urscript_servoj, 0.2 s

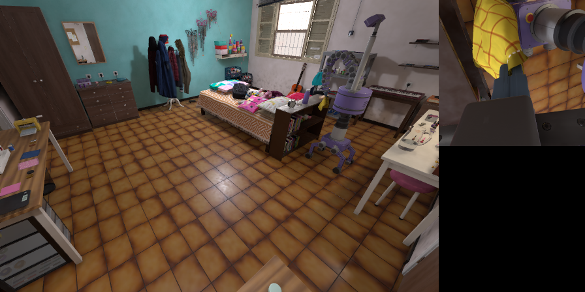R joints 11 17 -2 30 -2 9 81, 353 -80 892, -31 -2 -95, -95 -4 31, 3. Torso joints 180. Base. Camera -913 2603 1705, 70 -47 -54, -56 -83 -1
servoj([0.1966, 0.2883, -0.0333, 0.5321, -0.0436, 0.1524, 1.4140])
rq_move(246)
set_torso([0.180])
set_base([0.000, 0.000, 0.0000])

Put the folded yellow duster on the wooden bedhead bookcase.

servoj([0.1909, 0.3224, -0.0425, 0.5015, -0.0306, 0.1670, 1.4252])
rq_move(251)
set_base([0.000, 0.000, 0.0002])
